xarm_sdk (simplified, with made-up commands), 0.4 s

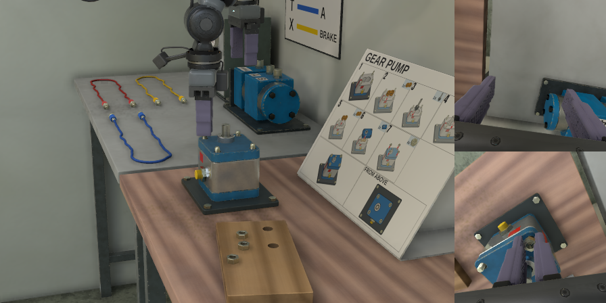R 306 5 128, 0 0 -100, 37 93 0, 16. L 479 282 215, 0 0 -100, 0 100 0, 94. Base. Camera -37 -1259 500, 28 91 -31, 96 -29 0
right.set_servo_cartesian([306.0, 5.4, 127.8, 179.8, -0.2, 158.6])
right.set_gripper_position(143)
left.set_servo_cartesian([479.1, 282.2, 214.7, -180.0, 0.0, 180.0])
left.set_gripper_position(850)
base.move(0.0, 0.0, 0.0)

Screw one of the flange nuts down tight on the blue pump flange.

right.set_servo_cartesian([306.0, 5.4, 124.8, 179.8, -0.2, 152.8])
right.set_gripper_position(4)
left.set_servo_cartesian([479.0, 282.2, 214.7, -180.0, 0.0, 180.0])
base.move(-0.2, -0.2, 0.0)
